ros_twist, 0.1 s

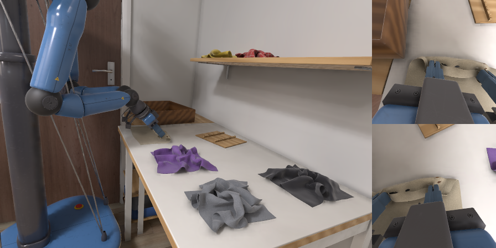R 411 -179 25, 66 -9 -75, -14 -99 0, 2. L 433 -45 27, 66 -10 -74, -15 -99 0, 3. Base. Camera -46 -1047 336, 55 80 -25, 83 -54 8

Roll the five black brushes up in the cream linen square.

right_twist: {linear: {x: -0.002, y: 0.000, z: 0.003}, angular: {x: 0.00, y: 0.00, z: 0.00}}
right_gripper: {position: 0.042}
left_twist: {linear: {x: 0.000, y: 0.000, z: 0.000}, angular: {x: 0.00, y: 0.00, z: 0.00}}
left_gripper: {position: 0.043}
cmd_vel: {linear: {x: 0.000, y: 0.000}, angular: {z: 0.00}}
